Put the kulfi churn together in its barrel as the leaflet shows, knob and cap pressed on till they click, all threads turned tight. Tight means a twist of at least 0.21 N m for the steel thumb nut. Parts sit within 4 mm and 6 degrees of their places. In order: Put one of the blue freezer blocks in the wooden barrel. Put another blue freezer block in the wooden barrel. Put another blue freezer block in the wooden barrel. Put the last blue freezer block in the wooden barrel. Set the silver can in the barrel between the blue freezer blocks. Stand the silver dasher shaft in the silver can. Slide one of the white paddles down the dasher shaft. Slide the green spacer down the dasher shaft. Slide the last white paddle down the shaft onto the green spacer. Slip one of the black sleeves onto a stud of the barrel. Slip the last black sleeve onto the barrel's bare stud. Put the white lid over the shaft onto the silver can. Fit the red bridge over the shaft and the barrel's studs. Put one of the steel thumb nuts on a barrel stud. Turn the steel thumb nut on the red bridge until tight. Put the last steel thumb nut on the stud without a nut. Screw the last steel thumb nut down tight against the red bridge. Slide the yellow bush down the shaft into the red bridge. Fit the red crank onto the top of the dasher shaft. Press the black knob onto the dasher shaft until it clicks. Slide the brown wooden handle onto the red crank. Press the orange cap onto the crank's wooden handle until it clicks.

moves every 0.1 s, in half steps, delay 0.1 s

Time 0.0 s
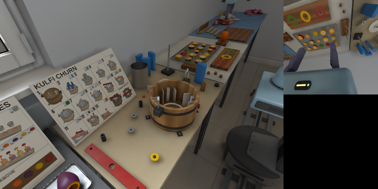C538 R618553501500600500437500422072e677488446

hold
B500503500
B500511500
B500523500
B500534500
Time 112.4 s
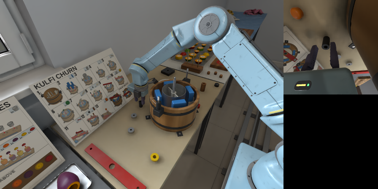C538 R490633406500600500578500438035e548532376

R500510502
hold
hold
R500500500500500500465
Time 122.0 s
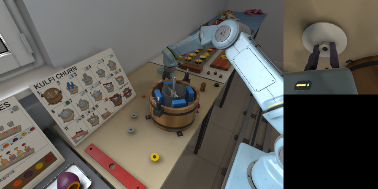C538 R531636453500600500578500438029e573546394

R499480496
R500458488
R501432474
R501420462
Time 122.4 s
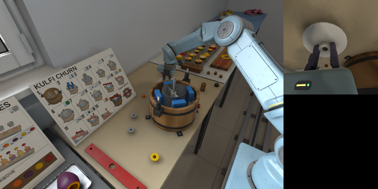C538 R531630451500600500578500438029e573543393

R500410455
R501408451
R499412449
R498412445e518434448
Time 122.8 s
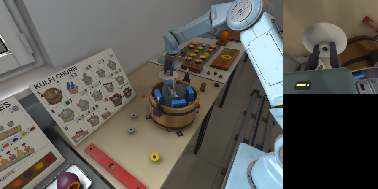C538 R531611441499600500578501438029e576527384

R497418438e516438446
R496422434e513440441
R493426428
R492430423500500498500
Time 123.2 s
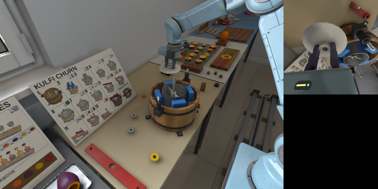C538 R531593428499600500578501437029e580513372

R489436419
R487442416
R490446415
R494452411
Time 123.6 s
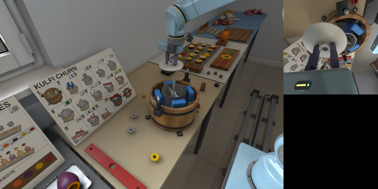C538 R528579410500600501578500438029e581501356

R500466414
R503478419
R505492442
R507502463
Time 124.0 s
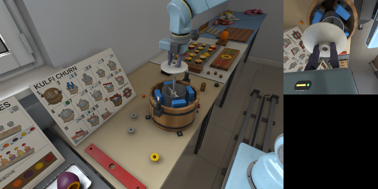C538 R528573392500600501578501438029e583493340

R505504483
hold
hold
hold
hold
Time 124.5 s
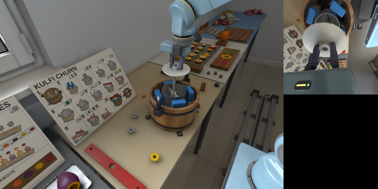C538 R529573389500600500578500437029e584491336

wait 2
R498514500
R498530498
R498532498
R500526498
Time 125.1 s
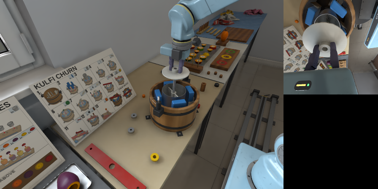C538 R529577389500600500578500437029e583492337

R500522500
R500520500
R500518500
R500518500
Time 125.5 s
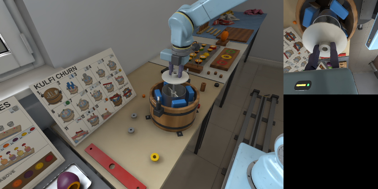C538 R529582388500600500578500437029e583493340

R500522502
R502528500
R502538500
R502546500
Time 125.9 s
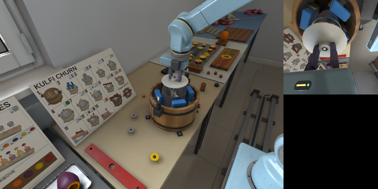C538 R529588388500600500578500437029e582494342

R500546502
R500538500
R500526500
R500518500
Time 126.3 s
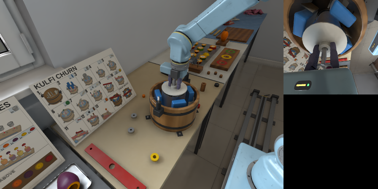C538 R529597389500600500578500437029e580496347

hold
R500502500
hold
hold
R500500500500500500510
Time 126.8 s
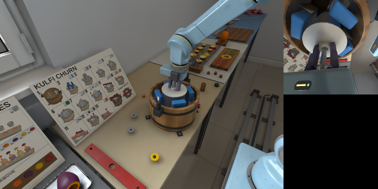C538 R529599389500600500578500437029e580497349

R500500500500500500508
hold
hold
hold
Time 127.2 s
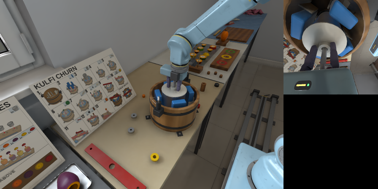C538 R529599389500600500578500437037e580497349

hold
R502482498
R503464496
R503452496
R502450500
